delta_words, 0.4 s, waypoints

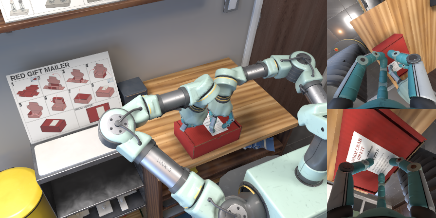R 210 885 828, -2 100 3, 45 3 -89, 42, tips 0 -29 146, 25 15 147, -25 15 147. L 80 787 730, -14 95 27, -43 -31 85, 9, tips 0 25 147, 6 4 144, -4 4 142. Base. Camera 981, -1 69 72, 100 1 0

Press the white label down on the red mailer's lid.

R right 17 up 7 near 32 tipnear 5 tipright 3 open 1t500500501i499500500m500500500 L right 1 up 1 near 1 tipaway 0 open 10t500500500i481503488m516503490 B500500500
